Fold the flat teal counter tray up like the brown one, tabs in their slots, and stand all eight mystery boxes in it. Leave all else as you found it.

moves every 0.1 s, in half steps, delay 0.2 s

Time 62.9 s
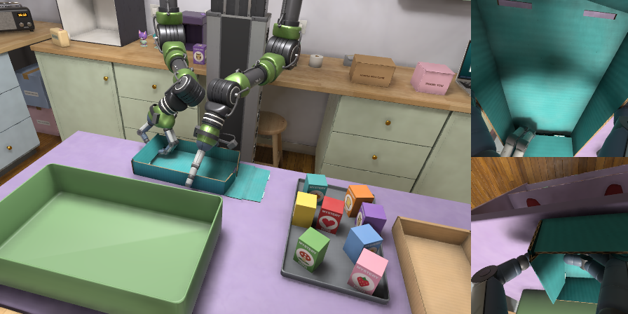C535 R439643461480594472594511469027t500484630i512529632m488527631e441575551 L480641439481598506474501403126t500603626i512398628m488398628e543575523

R494494501497494486500t500505500i500502500m500499499
Rt500500499m500498499 Lt500494505
Rt500507494i500493497m500491496
R497502499t500514489i500483494m500482493
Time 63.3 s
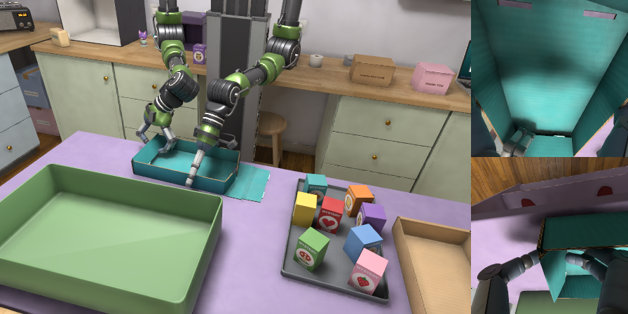C535 R439642461487594470596505472027t500488630i512534633m488530632e440575554 L480641439481598506474501403126t500603626i512398628m488398628e543575523

R497508499t500518485i500478491m500477489 L502520504
R500506500t500516488i500480492 L502506504
Rt500515491i500483492m500479489 L502486504
Rt500514493 L502464504
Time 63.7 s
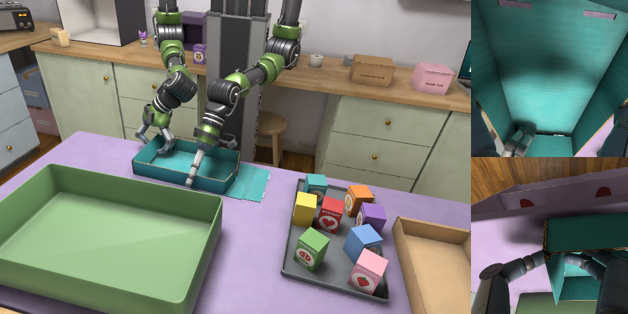C535 R438644461488595470596504472016t500493624i512527630m488526632e440575554 L480641439481598506474501403126t500603627i512398628m488398628e543575524

Rm500480489 L501442502i500511509
Rt500512494m500480488 L502436504i500507506m500499500
L501442502t500501499i500497498m500499500
L501462502t500504496i500491493m500501500
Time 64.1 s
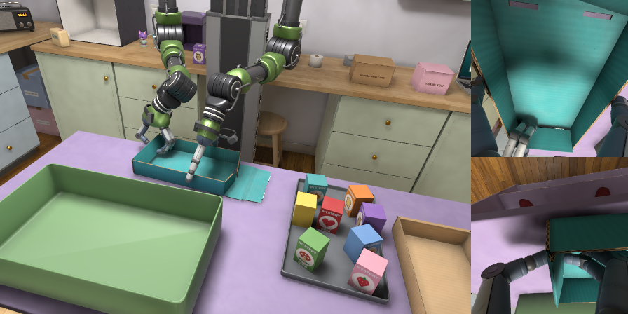C535 R438643461488595470596503472014t500495624i512527630m488525632e440575554 L480634440480598506474500404126t500598631i512408637m488397628e544575525

Rt500510495i500486494 Lt500505496i500490492
Rt500506499i500489496m500483490 L501492502m500501500
Ri500490496m500484490
Rt500506499
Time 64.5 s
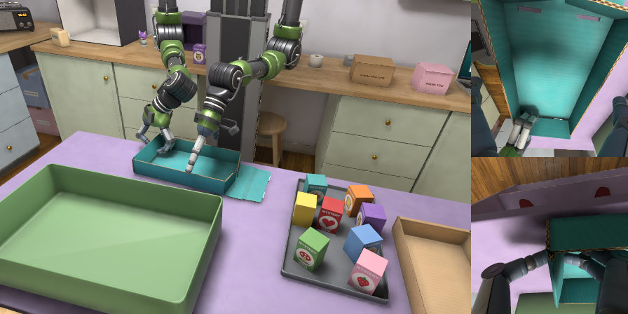C535 R438643461488595470596503472014t500495625i512527630m488525632e440575554 L480629440480598506474500404126t500602627i512399630m488400630e545575525

Li500499499
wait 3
R499500503
Rt500506499m500483489
hold
hold
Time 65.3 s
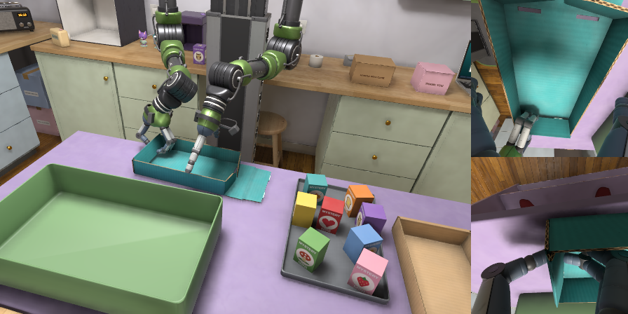C535 R438643461488595470596504472015t500494625i512527630m488525632e440575554 L480629440480598506474500404126t500603627i512398629m488399629e545575525

L499532498500502500500
L499562498500504500500
L501572497
R501500502498500496500 L500560500
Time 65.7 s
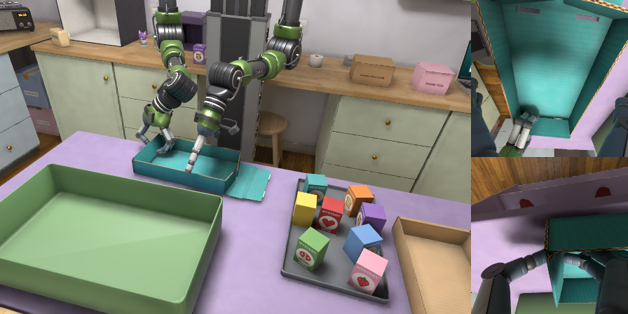C535 R438643461488595470596504472015t500494626i512527630m488525632e440575554 L480631439480598506473500404126t500603627i512398629m488399629e544575525

R502502504494496485500t500505499m500483488 L501542502
R500504504490492473500 L501528502
R500504504487488464500t500506499m500482487
R501502502486486462500t500508497i500488495m500481485
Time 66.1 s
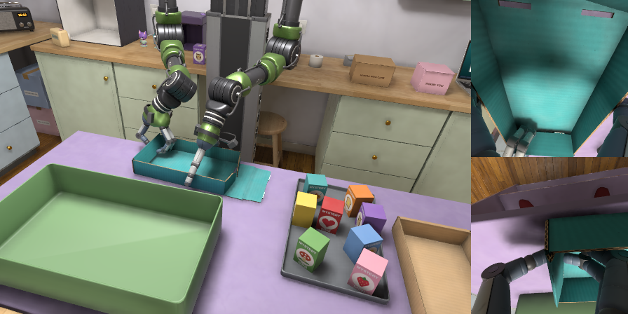C535 R439644461492595469596500473015t500494626i512527630m488525632e439575556 L480640439480598506472501404126t500603627i512397628m488399629e544575524

R501500502487488464500t500510496i500486495m500479484 Li500502502m500499499
R501498502487488468500i500485494
R503496501489492476500t500508498m500479483 Li500503503m500499499
R503494501t500507499 Li500505504
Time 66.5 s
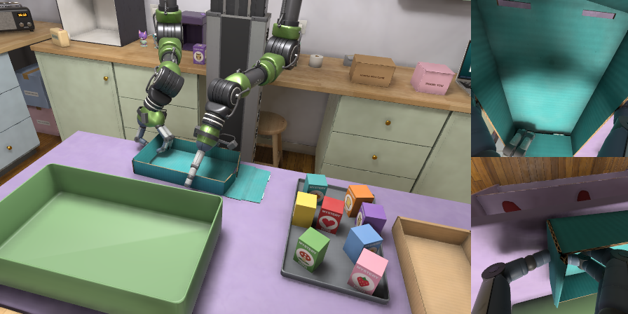C535 R439645461512593464596480480013t500495624i512527630m488524632e439575562 L480641439481598508472502404126t500604626i512395626m488398629e543575523

L502512504t500498501m500499499
Rt500510496i500488494m500482487 Li500506505
Lt500498501i500506504
hold
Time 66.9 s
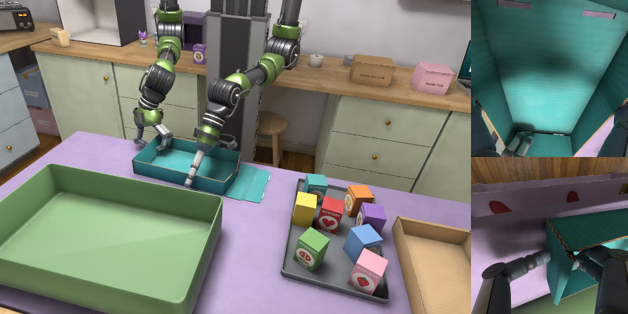C535 R439644461520590461594472483012t500494626i512524630m488522629e439575564 L480641439481598508472502404126t500603627i512396627m488398629e543575523

Lt500501499i500506505
Lt500502499i500505504
hold
Lt500501499m500498499
Lt500498501i500506504
Lt500497502
R502500499 Lm500502501
hold
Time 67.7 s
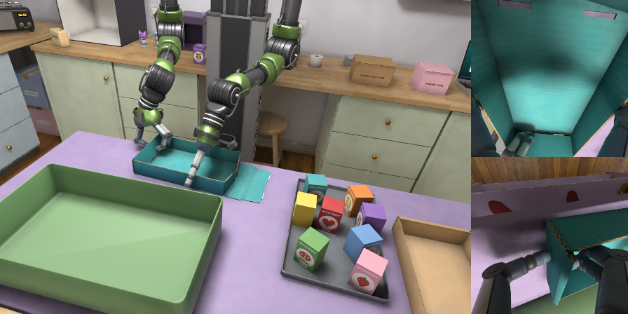C535 R439644461520590461594472483012t500494626i512524630m488522629e439575564 L480641439481598508472502404126t500603626i512398628m488395627e543575523

Lm500503502
hold
Li500504503
hold
Lt500501499
hold
R502500499503500505500
R502498499506504515500
R502498499509508525500
R502496499509510529500
R502496499507512530500
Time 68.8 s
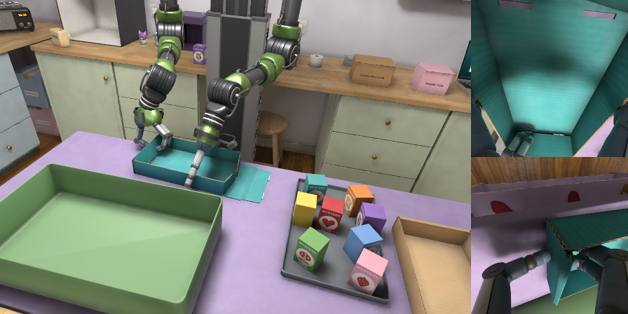C535 R439644461515592463595477481011t500494627i512524630m488522629e439575562 L480641439481598508472502404126t500603627i512398628m488398629e543575523

R502496499506512528500
R501496497506508524500 Li500504503m500500499
hold
Rt500515492i500487494m500481488 L501498502m500499499
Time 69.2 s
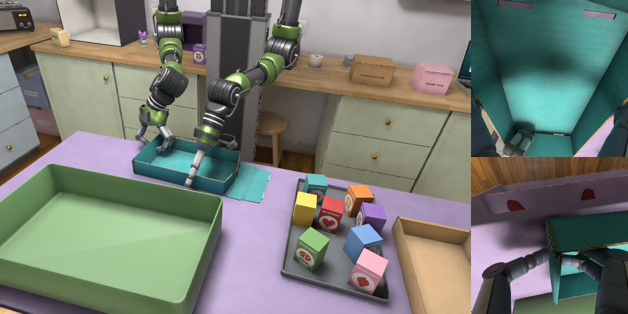C535 R439643461498594466597493475012t500493628i512523630m488521628e439575558 L480641439481598508472502404126t500603627i512398628m488398629e543575523

L501472502
L501446502m500496497
Rt500516490m500482490 L501426502i500502502m500497498
L502432504496500502500i500498499m500499499
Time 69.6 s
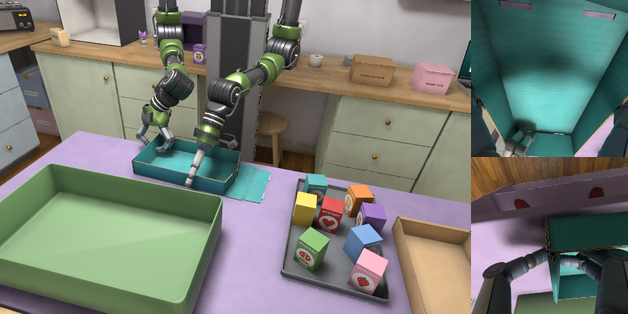C535 R439643461493594468596498474011t500493629i512522629m488520627e439575557 L480639439481598507472502404126t500603627i512400630m488399630e544575524

L502456504i500497498
hold
R501500502 Li500498498
hold
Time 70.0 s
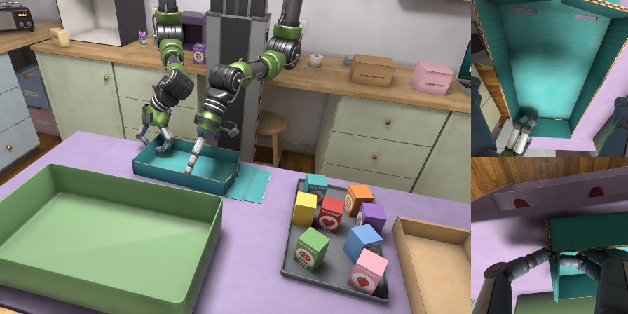C535 R439643461493594468596498474010t500494629i512522629m488520627e439575557 L480629439480598506472500404126t500602627i512399630m488399629e544575525

Lt500501499
Rt500516489m500482491
hold
hold
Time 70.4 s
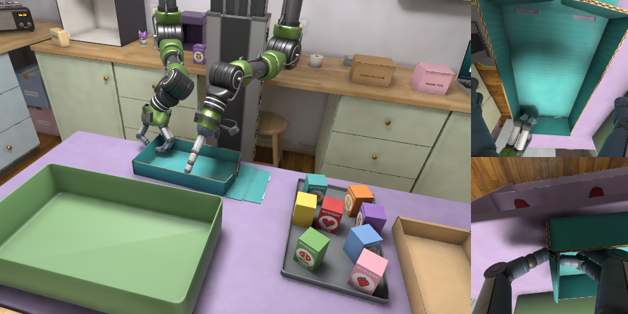C535 R439643461493594468596498474010t500494629i512522629m488520627e439575557 L480629439480598506472500404126t500602627i512398629m488399629e544575525

R500500504 L502498504
hold
hold
hold
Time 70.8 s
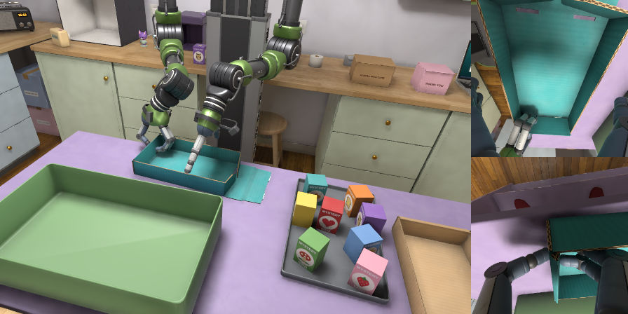C535 R439643461493594468596498474009t500494629i512522629m488520628e439575557 L480629439480598506472500404126t500602627i512399629m488399629e544575525

hold
Rt500516488 Lt500500501i500501500m500500501
Lt500493506i500507506m500506506
Lt500483513i500516512m500517512
Lt500476516i500523515m500525516
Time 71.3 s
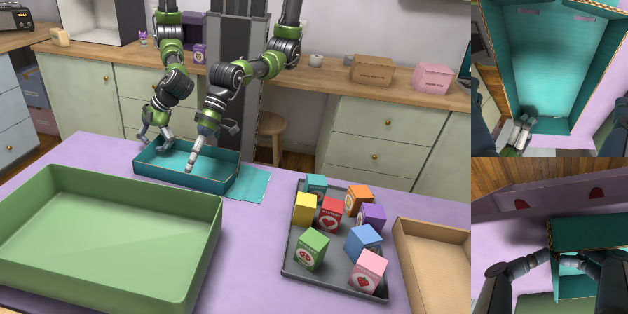C535 R439643461493594468596498474009t500495629i512522629m488520628e439575557 L480629439480598506472500404126t500602628i512401631m488399630e544575525

Lt500479513i500522513m500522513
Rt500516487m500483492 Lm500514507
hold
hold
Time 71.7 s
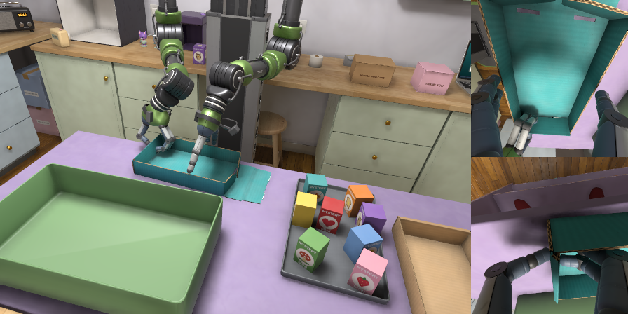C535 R439643461493594468596498474009t500495629i512522629m488520628e439575557 L480629439480598506472500404126t500578645i512423646m488423646e544575525

hold
hold
R501500502t500513490i500492496m500486494 L491498500504490500500t500491500i500509500m500508500
R501502502t500509494i500495498m500489497 L479498500507478501500t500488500i500512500m500512500
Rt500507496i500497499m500490498 L468496499512464500500i500511500m500511500
